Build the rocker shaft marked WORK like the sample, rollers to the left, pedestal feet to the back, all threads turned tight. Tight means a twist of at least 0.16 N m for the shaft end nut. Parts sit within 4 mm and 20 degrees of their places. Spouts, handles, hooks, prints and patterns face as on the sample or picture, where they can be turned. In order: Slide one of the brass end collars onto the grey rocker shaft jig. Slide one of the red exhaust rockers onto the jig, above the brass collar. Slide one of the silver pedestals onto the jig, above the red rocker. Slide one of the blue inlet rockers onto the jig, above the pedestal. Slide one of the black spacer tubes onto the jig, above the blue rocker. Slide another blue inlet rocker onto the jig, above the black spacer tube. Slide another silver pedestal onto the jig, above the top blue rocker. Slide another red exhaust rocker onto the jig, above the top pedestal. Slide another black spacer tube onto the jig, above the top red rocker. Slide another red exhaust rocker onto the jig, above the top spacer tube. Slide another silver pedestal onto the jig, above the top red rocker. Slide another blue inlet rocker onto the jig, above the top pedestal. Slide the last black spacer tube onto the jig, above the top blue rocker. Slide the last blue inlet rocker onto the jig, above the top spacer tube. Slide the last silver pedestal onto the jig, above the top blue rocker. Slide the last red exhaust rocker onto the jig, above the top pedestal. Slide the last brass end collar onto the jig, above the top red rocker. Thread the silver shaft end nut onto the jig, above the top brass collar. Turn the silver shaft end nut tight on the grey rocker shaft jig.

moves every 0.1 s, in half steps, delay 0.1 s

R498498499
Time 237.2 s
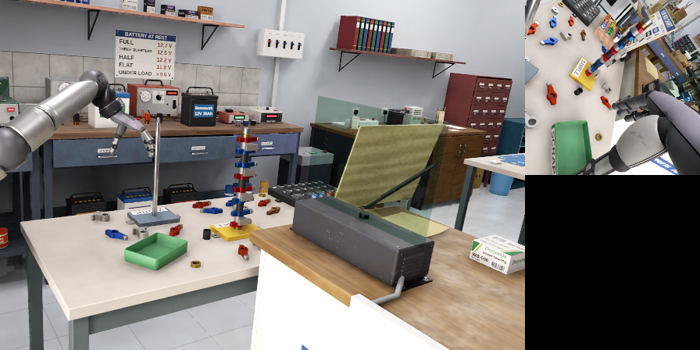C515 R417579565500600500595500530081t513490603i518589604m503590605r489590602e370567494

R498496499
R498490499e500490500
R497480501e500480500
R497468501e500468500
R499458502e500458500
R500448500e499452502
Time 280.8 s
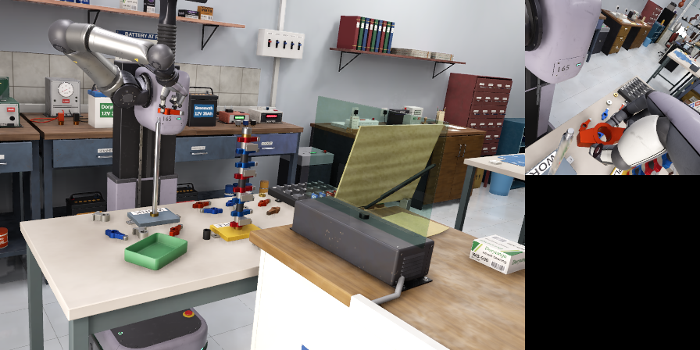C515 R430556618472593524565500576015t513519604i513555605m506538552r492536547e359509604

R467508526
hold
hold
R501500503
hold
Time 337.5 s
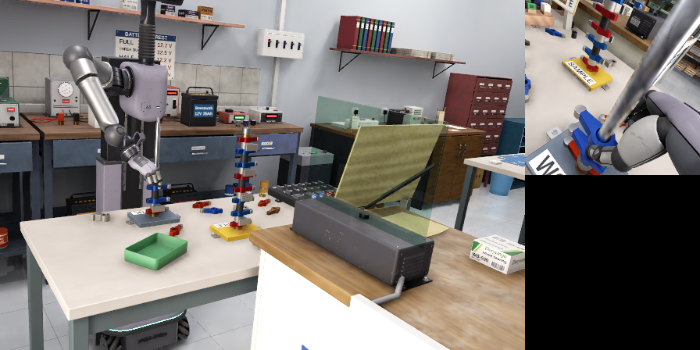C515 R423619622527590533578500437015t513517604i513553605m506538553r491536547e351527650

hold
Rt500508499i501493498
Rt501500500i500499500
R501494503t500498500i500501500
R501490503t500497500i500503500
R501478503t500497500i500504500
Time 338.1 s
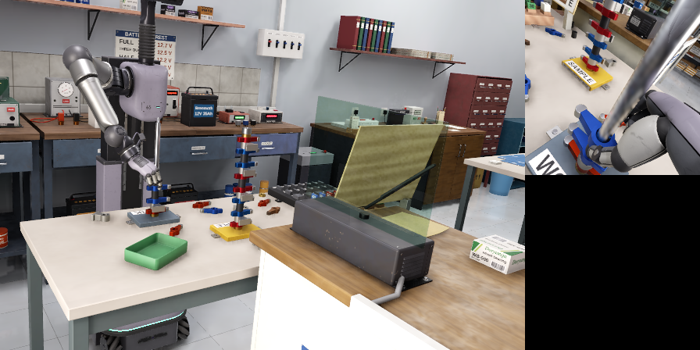C515 R423619622527590533578500437018t513516605i513554606m506538553r491536547e351527650

R496466499t500493500i500512500m500500502r500499502
R479458488500506500500t500491500i500514500m500500505r500499504
R460456475499514502500t500495500r500500505
R443464469496526505500t500499500m500500505r501499505
R435472468493534508500m500500504r501499504
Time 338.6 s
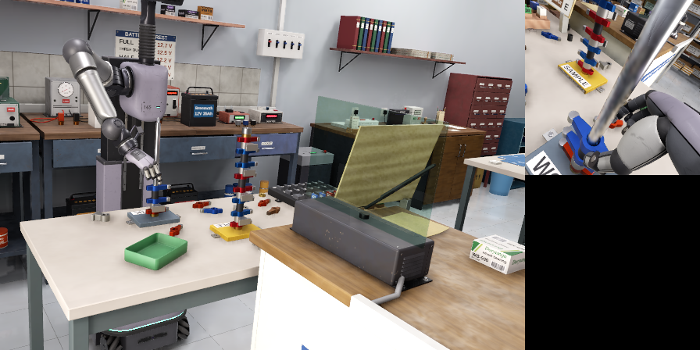C515 R421613619528591532576500435033t513507605i513568606m506537557r491535550e349521652

R431484473492540510500m500499504r500499503
R430492477492542512500r500499502
R429504485492544512500r500500502
R429514491491544514500m500500501
R430524500493544513500
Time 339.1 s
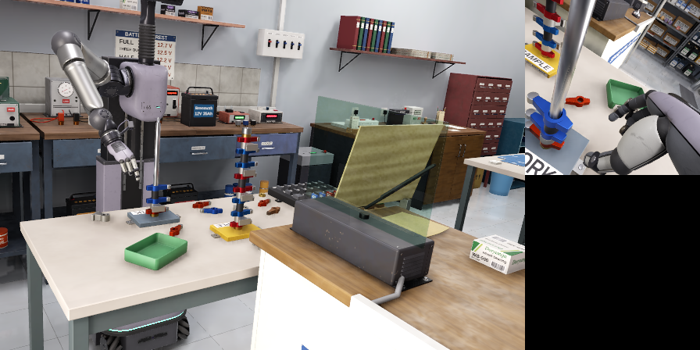C515 R406610613529594519554500416032t513509605i513570605m506536562r492534555e338517656

R433532510497546509500
R436540518498546506500e419566511
R439546521499546504500
R441550521499546504500
R445554523499546502500
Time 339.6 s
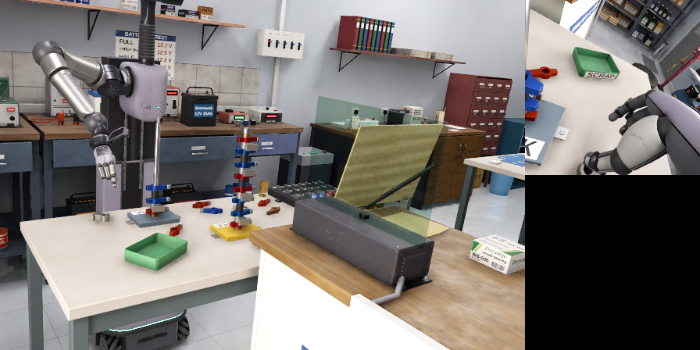C515 R391617614527596506523500403032t513509605i513570605m506537562r492534556e321527659

R451558523499546502500
R457560521499544502500
R466560513499534502500
R478554509499522502500
R488536504499512502500
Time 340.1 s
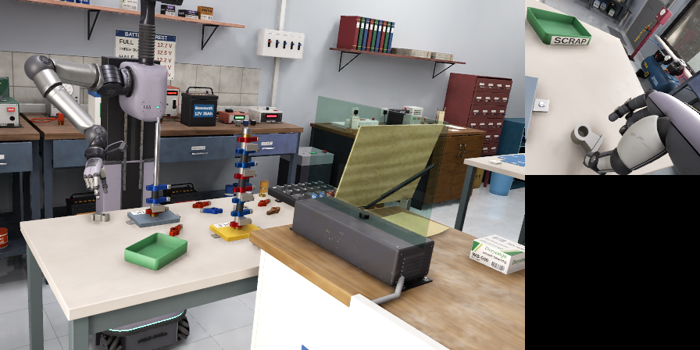C515 R380630618527596497490500400032t513509605i513570605m506537562r492534556e316539659

hold
hold
hold
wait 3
R503498499
hold
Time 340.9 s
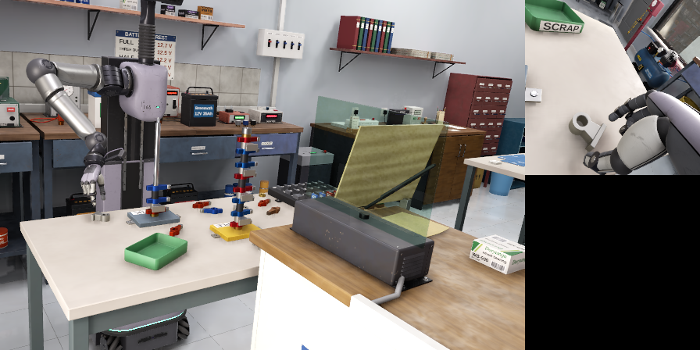C515 R378634618526597496485500401032t513509605i513570605m506537562r492534556e318541657

hold
hold
hold
R507510487500502500500t500505500i500495500
R511522476
R514532473502502501500t500505500i500495500
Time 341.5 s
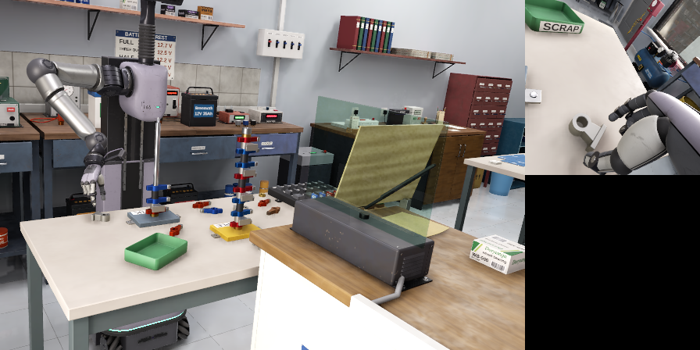C515 R379635617526597496485500401031t513509605i513569605m506537562r492534556e319540657

R514536479t500504500i500495500
R508534488500502500500t500504500i500495500
R504530495t500504500i500495500
R503524499t500504500i500495500
R501520503t500504500i500494500
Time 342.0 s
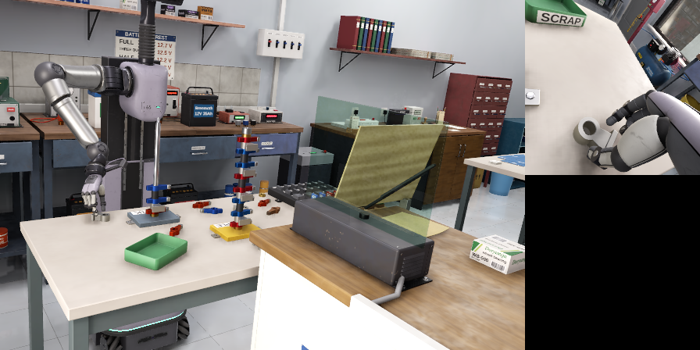C515 R381642613525597496483500401020t513516605i513561605m506537562r492534556e327543652

R502512501t500504500i500494500
Rt500505500i500494500
Ri500494500
R499500502t500505500i501494500
Rt500502499i501497499
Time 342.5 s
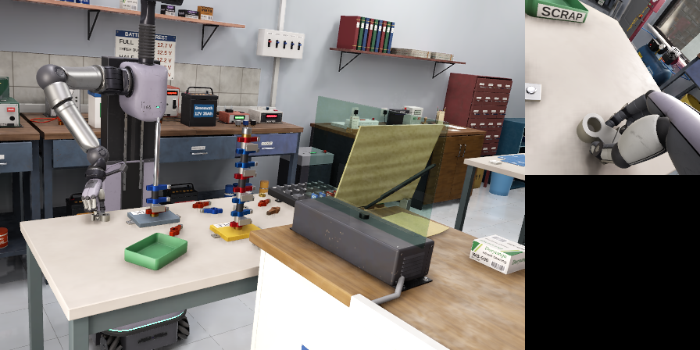C515 R381645613526597496483500401011t513521605i513554606m506537562r492534556e329544651

Rt500507498i501493497m500500499r500500499
Rt500512497i501489496m500500497r500500497
R501494503t501514497i502488496
R499466502t501514496i502488496m500500497
R500434500500498500500i502487495m500500497r500500498e460470522
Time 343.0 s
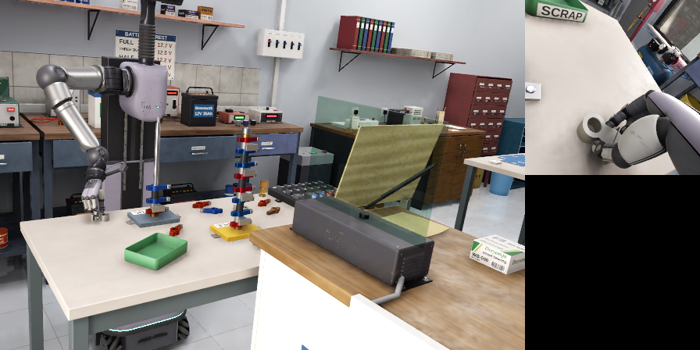C515 R381645613526597496483500401009t513523604i513552605m506537560r492534553e329544651

R504410495500486500500i502486495r500500498e446460532
R508402490501472498500t501514496m500500497r500500498
R516408480499460497500r500500498
R523420472499456496500m500500497r500500498
R527430465499454496500r500500498
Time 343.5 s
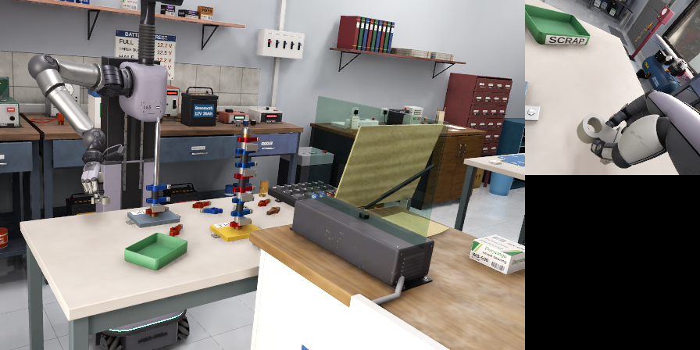C515 R382628611527596499496500400009t513523604i513551605m506537556r492534551e319536657

R531434462501454496500
R533434461501452496500t502514496m500501498r500501498
R535434462500454494500
R536432464500454494500
R536430466501454496500
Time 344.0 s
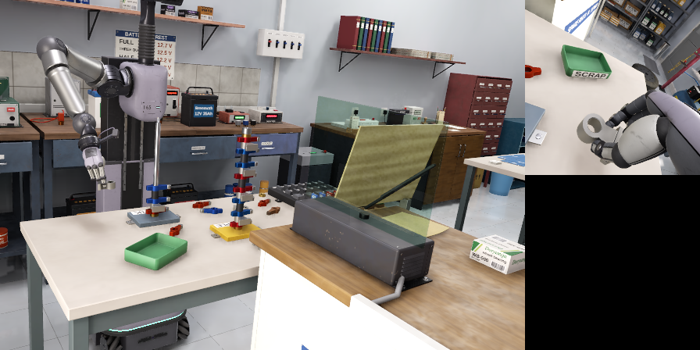C515 R388614603528595510531500405009t513523604i513551605m506538553r492535548e328521658

R536428470501452498500r500501499
R536428477500452500500
R533428484499452502500
R531424492499452504500
R527424501497454503500
